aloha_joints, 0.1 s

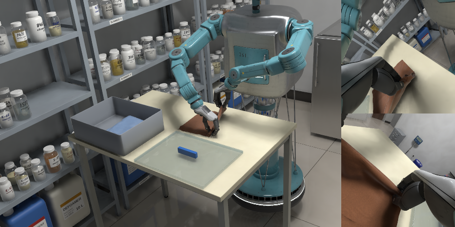R joints 76 17 -90 67 101 -50 -51, 514 -9 14, 0 -2 -100, 1 100 -2, 4, tips 17 42 120, 20 57 122, 4 65 123. L joints 93 21 -112 113 68 -34 10, 346 -45 70, 2 0 -100, 1 100 0, 0, tips 15 -42 122, 16 -57 125, 4 -55 124. Torso joints 300. Base. Camera 1858 994 953, -66 -61 -44, -63 76 -12
[1.625, 0.360, -1.954, 1.980, 1.189, -0.586, 0.182, 0.00, 0.015, -0.042, 0.122, 0.016, -0.057, 0.125, 0.004, -0.055, 0.124, 1.322, 0.304, -1.579, 1.174, 1.760, -0.865, -0.883, 0.04, 0.017, 0.042, 0.120, 0.020, 0.057, 0.122, 0.004, 0.065, 0.123, 0.300, 0.000, 0.000, 0.000]

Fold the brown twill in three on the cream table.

[1.625, 0.360, -1.954, 1.980, 1.189, -0.586, 0.181, 0.00, 0.018, -0.063, 0.112, 0.020, -0.039, 0.117, 0.005, -0.048, 0.120, 1.320, 0.312, -1.576, 1.178, 1.762, -0.867, -0.888, 0.00, 0.018, 0.052, 0.116, 0.020, 0.050, 0.120, 0.004, 0.057, 0.122, 0.300, 0.000, 0.000, 0.000]
